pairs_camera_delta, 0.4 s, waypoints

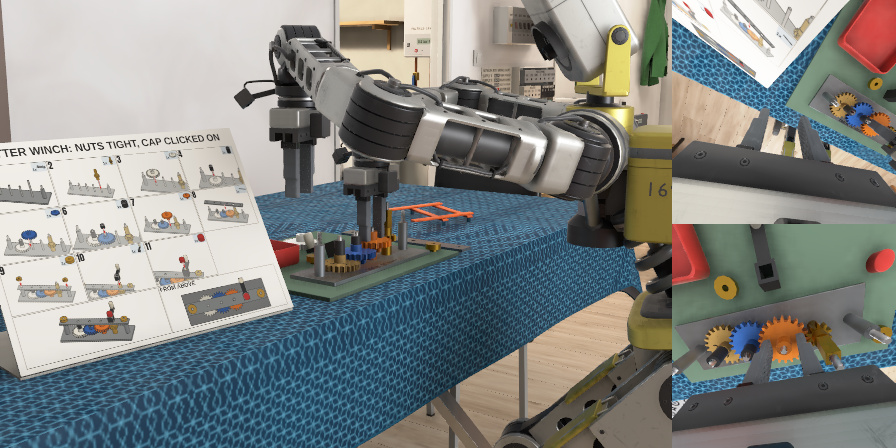R 64 16 1548, 0 98 18, 59 -15 79, 34. L -55 -55 1302, 0 98 19, 37 -17 91, 41. Base. Camera 367, 0 -98 -19

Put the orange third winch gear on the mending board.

R: position x=+0 y=-1 z=+0 grip=-34 | L: position x=+0 y=+0 z=+0
